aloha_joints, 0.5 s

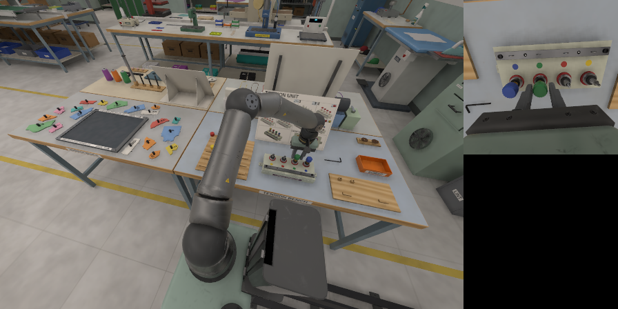R joints 88 57 -52 86 48 61 117, -249 -518 92, 0 0 -100, 100 4 0, 33. Torso joints 508. Base. Camera -48 76 735, 16 -62 -77, -97 -25 0
[1.531, 0.994, -0.901, 1.496, 0.845, 1.072, 2.042, 0.30, 0.508, 0.000, 0.000, 0.000]

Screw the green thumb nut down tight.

[1.645, 0.899, -0.686, 1.495, 0.641, 0.978, 1.062, 0.30, 0.508, 0.000, 0.000, 0.000]
